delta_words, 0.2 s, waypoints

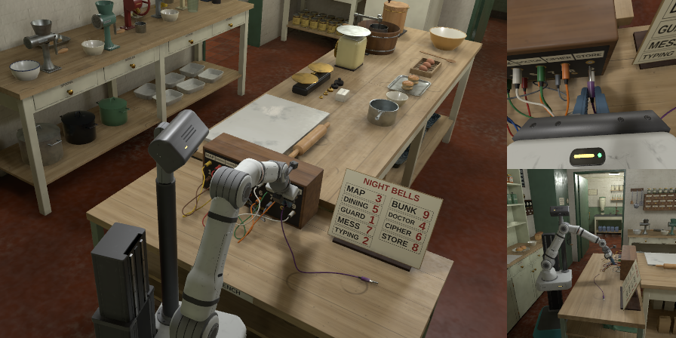R 188 1143 1568, 26 87 42, 84 1 -54, 13. Base. Camera 1297, 3 54 84, 100 -6 0

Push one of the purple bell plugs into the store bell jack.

R right 6 down 1 away 7 close 13 B500500500
